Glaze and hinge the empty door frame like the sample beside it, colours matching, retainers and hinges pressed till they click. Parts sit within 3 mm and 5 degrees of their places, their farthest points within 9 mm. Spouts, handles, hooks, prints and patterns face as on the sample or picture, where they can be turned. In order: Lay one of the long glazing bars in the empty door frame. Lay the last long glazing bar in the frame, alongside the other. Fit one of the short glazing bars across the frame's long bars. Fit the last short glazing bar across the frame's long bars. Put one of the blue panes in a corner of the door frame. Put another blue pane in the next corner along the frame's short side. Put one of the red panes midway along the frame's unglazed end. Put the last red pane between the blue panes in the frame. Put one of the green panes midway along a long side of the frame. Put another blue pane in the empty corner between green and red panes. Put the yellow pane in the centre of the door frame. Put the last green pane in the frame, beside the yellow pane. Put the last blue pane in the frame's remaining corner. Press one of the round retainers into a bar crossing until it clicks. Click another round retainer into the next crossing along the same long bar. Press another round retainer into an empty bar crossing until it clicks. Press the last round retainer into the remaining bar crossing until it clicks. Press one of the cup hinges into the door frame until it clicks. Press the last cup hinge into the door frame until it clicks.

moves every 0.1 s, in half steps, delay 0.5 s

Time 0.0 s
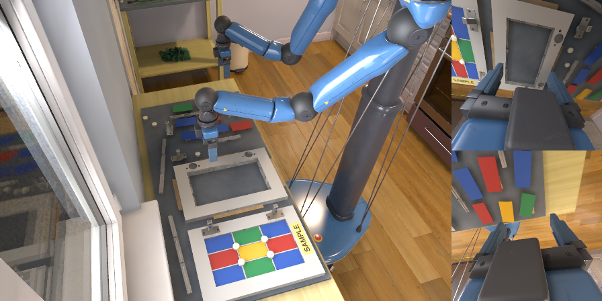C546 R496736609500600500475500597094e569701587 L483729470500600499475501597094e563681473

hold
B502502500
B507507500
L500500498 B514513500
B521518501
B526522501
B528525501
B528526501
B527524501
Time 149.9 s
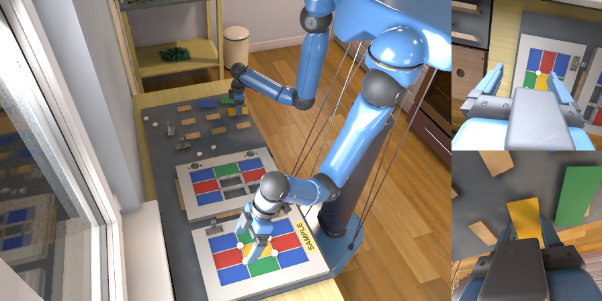C546 R512781588500600500491500600055e582735551 L511730374468592476472515595094e579727426

R490492378498494498500
R488494378498494498500
R488494378496494499500
R489494376496494499500
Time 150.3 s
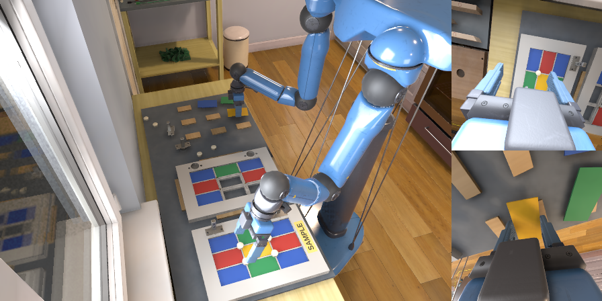C546 R511776578500600501491500600055e584735551 L511730374468592476472515595094e579727426

R489494376496494499500
R489494376496492499500
R487494376496492499500
R487494376496492499500
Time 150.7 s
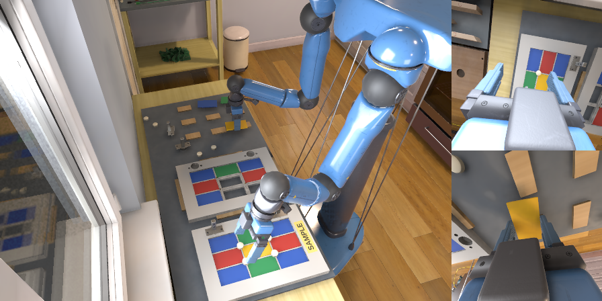C546 R509775552502600500486500599055e586735552 L511730374468592476472515595094e579727426

R487494374496494499500
R487494374498494498500
R487494376498494498500
R488496378496494499500
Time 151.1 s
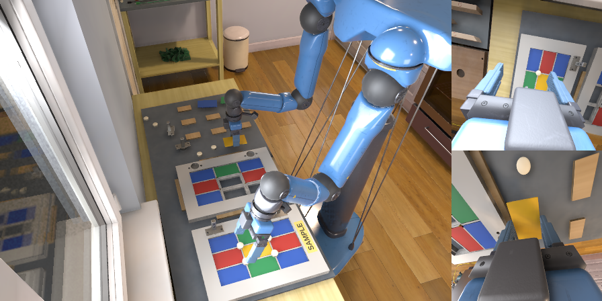C546 R507774525503600499481502598055e580735552 L511730374468592476472515595094e579727426

R489500386
R492512418498498498500
R495522454
R496516482
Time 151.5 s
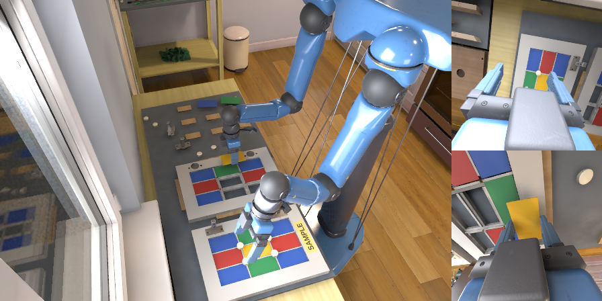C546 R504773497504600498476503597055e568734544 L511730374468592476472515595094e579727426

R499504496
hold
hold
R498508500
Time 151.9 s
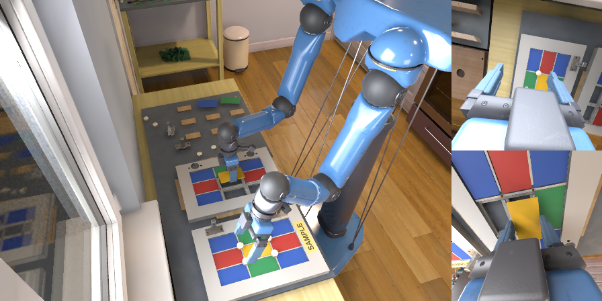C546 R503775477505600497473505596055e558730533 L511731374468592476472515595094e579727426

R498516500
R500514500
R500508500
R496502503
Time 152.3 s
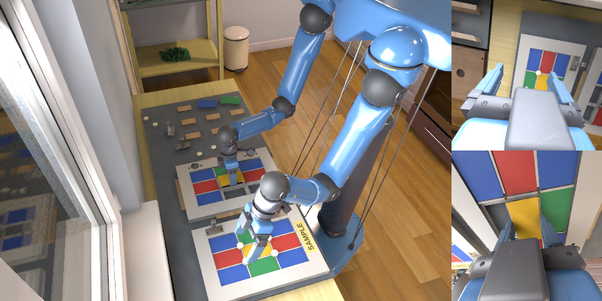C546 R502776475505600496473505596055e557729531 L511730374468592476472515595094e579727426

R495500505500500502500
R496502503505500507500
R498504500510500510500
R498502500510500508500
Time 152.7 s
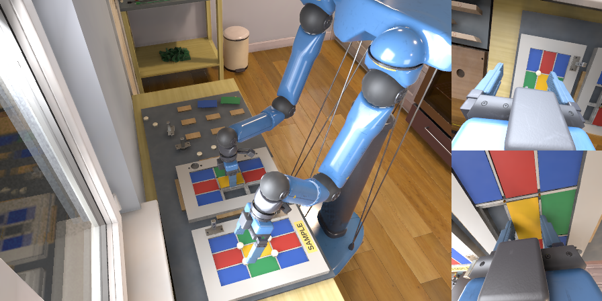C546 R502779475505600496473505596055e558729532 L511730374468592476472515595094e579727426

hold
hold
hold
R498502502500500500510
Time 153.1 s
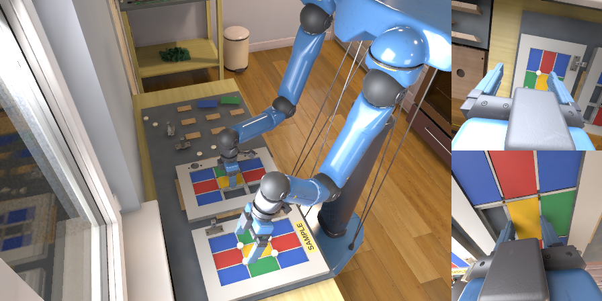C546 R502779476502600499473502596055e558730532 L511730374468592476472515595094e579727426

R498500500500500500506
hold
hold
hold
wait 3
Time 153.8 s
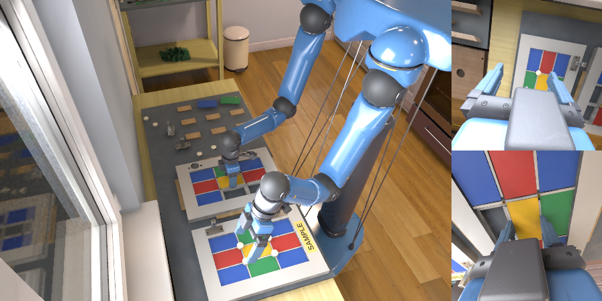C546 R502779476500600501473499596055e558729531 L511730374468592476472515595094e579727426

hold
hold
R502484512
R502470530500500500510
R501472567500502500500
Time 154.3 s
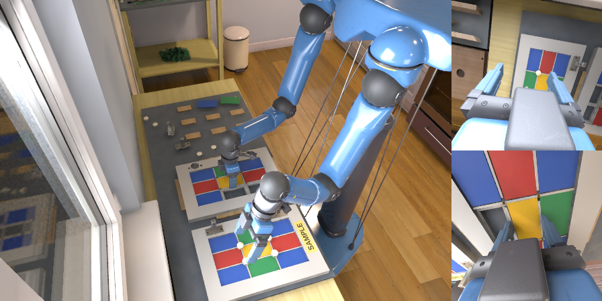C546 R501779476500600501473499596060e558729531 L511730374468592476472515595094e579727426

R502480604500506500500
R502486622500508500500
R501490626500508500500
R501492626500508500500
R502494624500510502500
